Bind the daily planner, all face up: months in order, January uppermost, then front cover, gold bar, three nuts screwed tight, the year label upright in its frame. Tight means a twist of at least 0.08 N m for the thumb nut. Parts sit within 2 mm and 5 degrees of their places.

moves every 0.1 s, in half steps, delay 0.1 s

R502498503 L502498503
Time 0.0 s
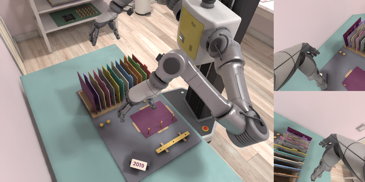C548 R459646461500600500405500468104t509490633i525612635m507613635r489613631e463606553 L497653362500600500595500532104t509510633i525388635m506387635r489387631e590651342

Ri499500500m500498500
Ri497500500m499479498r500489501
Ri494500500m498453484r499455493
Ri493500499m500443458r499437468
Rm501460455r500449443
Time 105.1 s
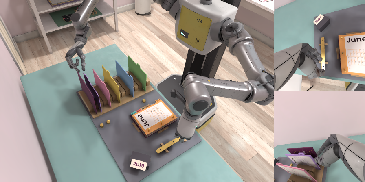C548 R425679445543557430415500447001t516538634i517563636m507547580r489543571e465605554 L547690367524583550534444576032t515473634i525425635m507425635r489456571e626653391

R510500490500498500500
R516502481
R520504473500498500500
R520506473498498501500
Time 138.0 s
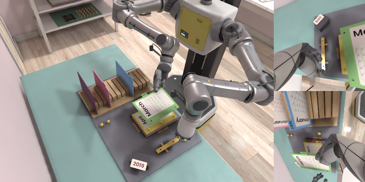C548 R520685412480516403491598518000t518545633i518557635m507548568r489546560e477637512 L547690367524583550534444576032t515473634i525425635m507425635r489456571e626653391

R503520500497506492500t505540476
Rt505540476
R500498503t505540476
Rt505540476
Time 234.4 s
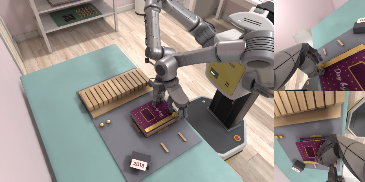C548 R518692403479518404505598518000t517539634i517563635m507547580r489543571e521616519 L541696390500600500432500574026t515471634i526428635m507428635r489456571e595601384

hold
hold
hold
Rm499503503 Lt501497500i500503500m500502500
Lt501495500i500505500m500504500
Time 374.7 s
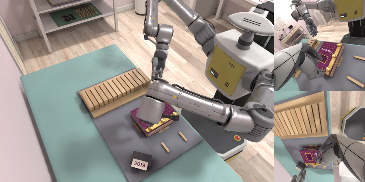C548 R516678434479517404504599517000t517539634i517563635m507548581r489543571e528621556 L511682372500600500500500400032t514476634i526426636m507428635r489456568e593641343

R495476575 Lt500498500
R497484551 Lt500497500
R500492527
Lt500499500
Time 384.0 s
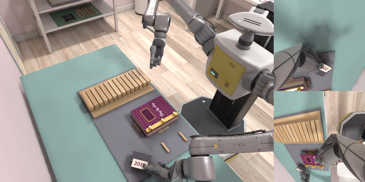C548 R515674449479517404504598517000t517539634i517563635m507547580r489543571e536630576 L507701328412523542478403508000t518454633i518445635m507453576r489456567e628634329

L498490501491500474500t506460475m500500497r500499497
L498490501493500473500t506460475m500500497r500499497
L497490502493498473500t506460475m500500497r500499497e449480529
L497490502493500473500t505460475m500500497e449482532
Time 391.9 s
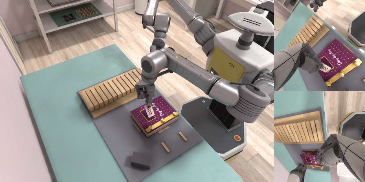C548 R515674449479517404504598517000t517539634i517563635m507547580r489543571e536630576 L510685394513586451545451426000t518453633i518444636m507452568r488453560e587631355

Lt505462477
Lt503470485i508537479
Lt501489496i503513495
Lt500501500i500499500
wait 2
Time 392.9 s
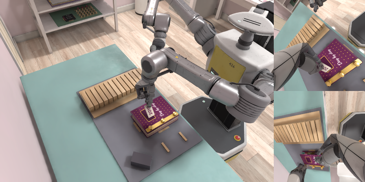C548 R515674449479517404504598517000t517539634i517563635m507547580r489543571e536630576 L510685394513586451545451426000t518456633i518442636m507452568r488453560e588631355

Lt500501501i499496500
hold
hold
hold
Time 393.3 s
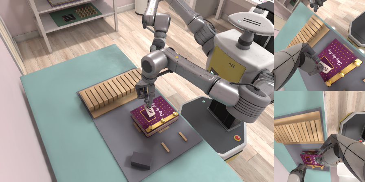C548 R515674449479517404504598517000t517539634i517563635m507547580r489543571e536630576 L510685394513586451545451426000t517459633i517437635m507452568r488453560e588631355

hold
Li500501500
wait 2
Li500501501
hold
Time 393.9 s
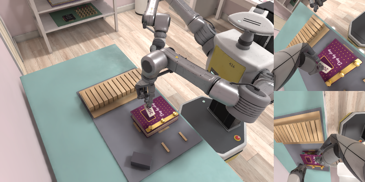C548 R515674449479517404504598517000t517539634i517563635m507547580r489543571e536630576 L510685394513586451545451426000t517458633i517438635m507452568r488453560e588631355

hold
Li500501500
L503500498501502502500
L505502497505504504500i500501499
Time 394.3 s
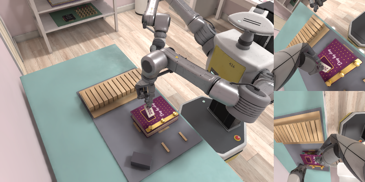C548 R515674449479517404504598517000t517539634i517563635m507547580r489543571e536630576 L510685394513586451545451426000t517458633i517438636m507452568r488453560e588631355

L507506495511504505500
L507510493516506506500
L507514493519508506500
L505516494513506505500
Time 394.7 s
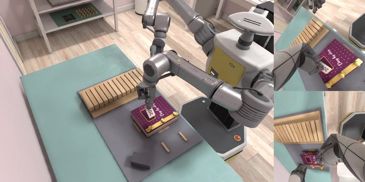C548 R515674449479517404504598517000t517539634i517563635m507547580r489543571e536630576 L510686393509590457544458421000t517458633i517440635m507452568r488453560e590634350

L503514498508502504500
L501510502505502504500i499499500
L501510504505500504500
L498510504508500504500
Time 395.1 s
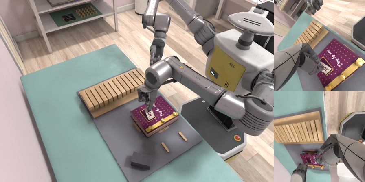C548 R515674449479517404504598517000t517539634i517563635m507547580r489543571e536630576 L510689393505593463543465417000t517458633i517440635m507452568r488453560e592638346

L498508504509500506500i499499501
L501506502509500506500
L503504500506500505500
L503502500505500504500
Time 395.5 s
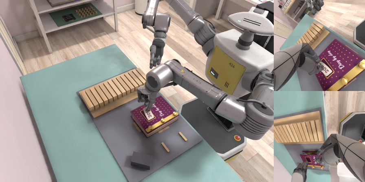C548 R515674449479517404504598517000t517539634i517563635m507547580r489543571e536630576 L510692394501595469544471415000t517458634i517438636m507452568r488453560e593640344

Li500500499
hold
Li500500499
hold
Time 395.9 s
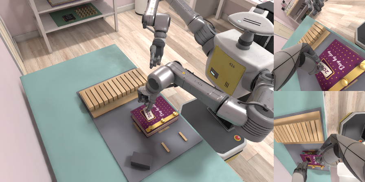C548 R515674449479517404504598517000t517539634i517563635m507547580r489543571e536630576 L510692395500596471544474414000t517458634i517439635m507452568r488453560e594641343

hold
hold
Li499500501
hold
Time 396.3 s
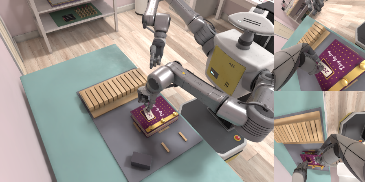C548 R515674449479517404504598517000t517539634i517563635m507547580r489543571e536630576 L510692395500596471544474414000t517458633i517439635m507452568r488453560e594641343

hold
hold
hold
L502498499
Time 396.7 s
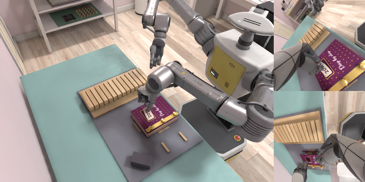C548 R515674449479517404504598517000t517539634i517563635m507547580r489543571e536630576 L510692395500596471544474414000t517458633i517439636m507452568r488453560e594641343

L503500498500498500500
L503500498i500500499
L503502498502498503500
L502502499505498504500
L502502499e505500497
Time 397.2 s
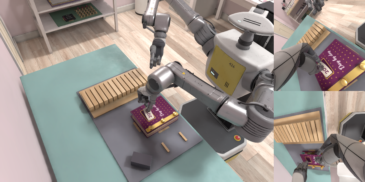C548 R515674449479517404504598517000t517539634i517563635m507547580r489543571e536630576 L510693394500596471546474415000t517458633i517439635m507452568r488453560e594641343

L502502499504500502500
hold
hold
hold
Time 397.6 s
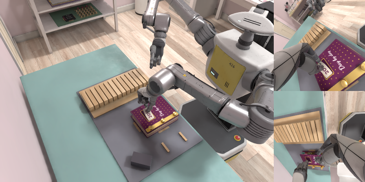C548 R515674449479517404504598517000t517539634i517563635m507547580r489543571e536630576 L509693394498596474546477414000t517458633i517439635m507452568r488453560e595641342

Li499500501
hold
hold
hold
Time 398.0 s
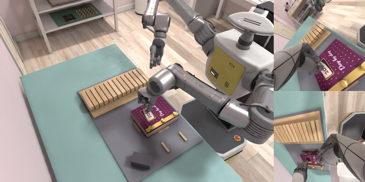C548 R515674449479517404504598517000t517539634i517563635m507547580r489543571e536630576 L509693394498596474546477414000t517458633i517438636m507452568r488453560e595641342

hold
hold
hold
Li500500499
hold
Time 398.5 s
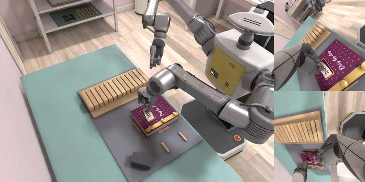C548 R515674449479517404504598517000t517539634i517563635m507547580r489543571e536630576 L509693394498596474546477414000t517458633i517439636m507452568r488453560e595641342

hold
hold
hold
L503498500
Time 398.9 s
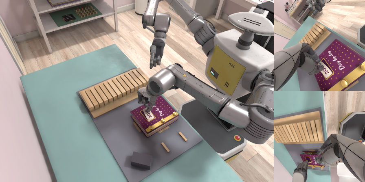C548 R515674449479517404504598517000t517539634i517563635m507547580r489543571e536630576 L509693394498596474546477414000t517458633i517439635m507452568r488453560e595641342

hold
L504498502500498500500
hold
Li499499501
hold
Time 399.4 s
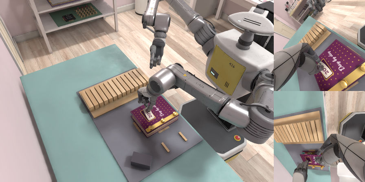C548 R515674449479517404504598517000t517539634i517563635m507547580r489543571e536630576 L510693395499596474547477415000t517458633i517439635m507452568r488453560e595641342

hold
hold
hold
Li500501499
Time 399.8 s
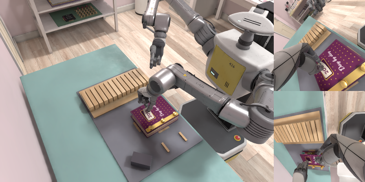C548 R515674449479517404504598517000t517539634i517563635m507547580r489543571e536630576 L510693395499596474547477415000t517458633i517438636m507452568r488453560e595641342

hold
hold
hold
hold
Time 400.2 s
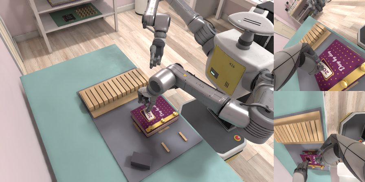C548 R515674449479517404504598517000t517539634i517563635m507547580r489543571e536630576 L510693395499596474547477415000t517458633i517439635m507452568r488453560e595641342

L503498500500498500500
L503500500501498502500
L503502500502498503500
L503504498506498505500
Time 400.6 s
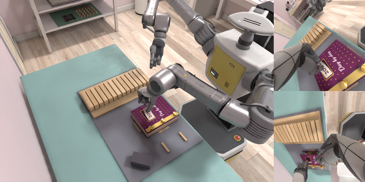C548 R515674449479517404504598517000t517539634i517563635m507547580r489543571e536630576 L510693395498597474548478415000t517458633i517439635m507452568r488453560e596641342

L505506497510498507500
L505506497515500511500
L507504495518500514500i499499501
L505502494517500513500
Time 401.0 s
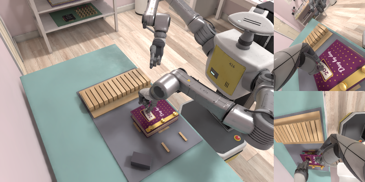C548 R515674449479517404504598517000t517539634i517563635m507547580r489543571e536630576 L510695395492598482550488414000t517458633i517439635m507452568r488453560e599644338

L504500495511500509500
hold
L503500500503500500500
Li500501499
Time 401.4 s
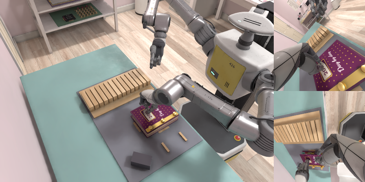C548 R515674449479517404504598517000t517539634i517563635m507547580r489543571e536630576 L510695394487599489550497414000t517458633i517438636m507452568r488453560e603648334

hold
hold
hold
hold
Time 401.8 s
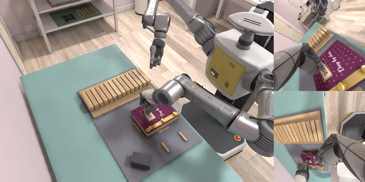C548 R515674449479517404504598517000t517539634i517563635m507547580r489543571e536630576 L510695394487599490550497414000t517458633i517439635m507452568r488453560e603648334

L500498500496500498500
L501496502491500494500
L501496504486500490500
L499496506483500487500
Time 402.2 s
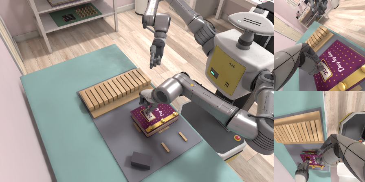C548 R515674449479517404504598517000t517539634i517563635m507547580r489543571e536630576 L510695394490598485550492414000t517458633i517439635m507452568r488453560e602647335

L498492504483500487500
L500488503486500490500
L501486502487500492500
L503486500487500492500
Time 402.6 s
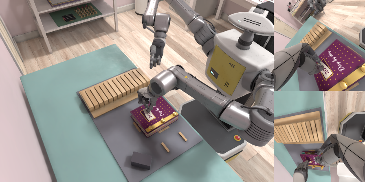C548 R515674449479517404504598517000t517539634i517563635m507547580r489543571e536630576 L510694394498597475549479415000t517458633i517439635m507452568r488453560e596643340

L502488499491500494500
L501494502495502496500
L501498502500502500500e496496505
L502502499504502502500i499499501
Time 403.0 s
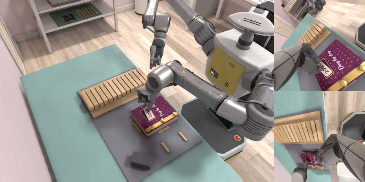C548 R515674449479517404504598517000t517539634i517563635m507547580r489543571e536630576 L510692395502595469547472416000t517458633i517439635m507452568r488453560e594640344

L502504499506500505500
L502508499510500507500
L503510498511500509500
L503510498513500511500
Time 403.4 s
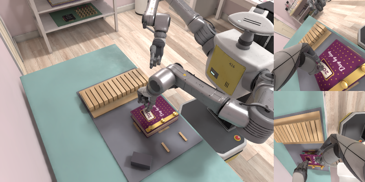C548 R515674449479517404504598517000t517539634i517563635m507547580r489543571e536630576 L509693395498597475548479415000t517458633i517438636m507452568r488453560e595641342

L505506497517500513500i500501499
L507504495519500513500
L505502494515500511500
L505500497511500509500
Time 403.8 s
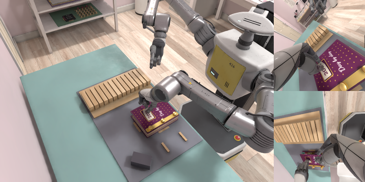C548 R515674449479517404504598517000t517539634i517563635m507547580r489543571e536630576 L510695394490598486549493413000t517458633i517439635m507452568r488453560e600646336

hold
hold
L502498499
hold
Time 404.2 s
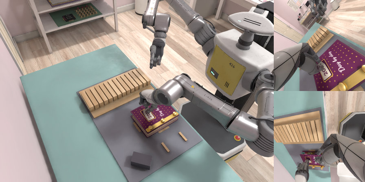C548 R515674449479517404504598517000t517539634i517563635m507547580r489543571e536630576 L510695394487599489549497413000t517458633i517439635m507452568r488453560e603648334

Li500499500
hold
hold
hold
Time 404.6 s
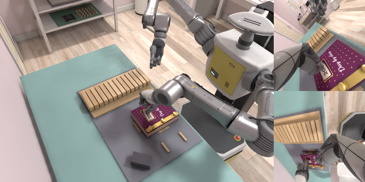C548 R515674449479517404504598517000t517539634i517563635m507547580r489543571e536630576 L510695394487599489549497413000t517458633i517439635m507452568r488453560e603648334

hold
hold
Li499500500
hold
L503498500
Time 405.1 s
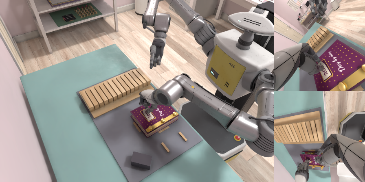C548 R515674449479517404504598517000t517539634i517563635m507547580r489543571e536630576 L510695394487599489549497413000t517458633i517438635m507452568r488453560e603648334

L503498500503500500500
L504500499508500504500
L505500497511500509500
L507500495511500509500
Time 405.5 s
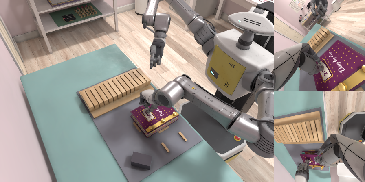C548 R515674449479517404504598517000t517539634i517563635m507547580r489543571e536630576 L510695394485599493549501413000t517458633i517438635m507452568r488453560e604649333

L505500497509500506500
L504498499505500504500i500501500
L503498500
hold
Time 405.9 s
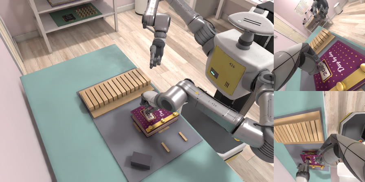C548 R515674449479517404504598517000t517539634i517563635m507547580r489543571e536630576 L510695394481598498549508413000t517458633i517439636m507452568r488453560e607652331

hold
hold
L502500499504500502500
L503500498507500507500
